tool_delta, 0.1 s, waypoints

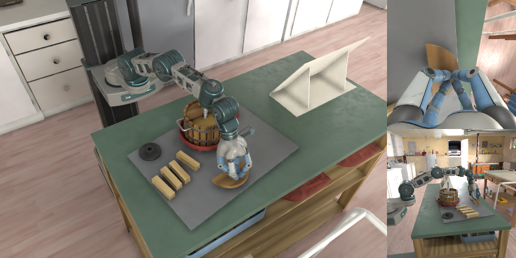R 144 904 659, 19 94 -29, -22 -24 -94, 9, tips 0 -14 156, 15 0 157, 0 14 157, -13 0 157. Base. Camera 1832, -1 71 70, 100 1 0

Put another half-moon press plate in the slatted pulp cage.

R506503453500501500491t500526483i461500469m500462469r539500468 B500500499
